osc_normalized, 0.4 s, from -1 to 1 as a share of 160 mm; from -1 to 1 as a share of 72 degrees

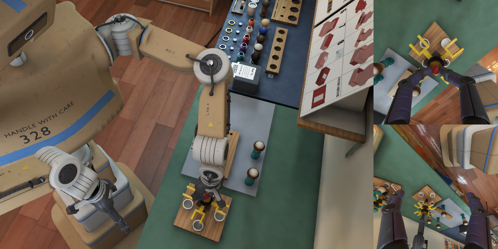R 325 1 273, 6 21 -98, -97 25 0, 126, tips 0 -74 146, 0 74 147. L 450 242 173, 0 0 -100, -28 -96 0, 9, tips 0 12 145, 0 -13 145. Base. Camera 661 -63 1151, -39 38 -84, 66 75 2

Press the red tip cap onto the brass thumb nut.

[-0.002, -0.002, 0.001, 0.000, 0.000, 0.000, -1.00, 0.000, 0.000, 0.000, 0.000, 0.000, 0.000, -0.002, -0.002, -0.033, 0.000, 0.000, 0.000, 1.00, 0.000, 0.000, 0.000, 0.000, 0.000, 0.000, 0.000, 0.000, 0.000]
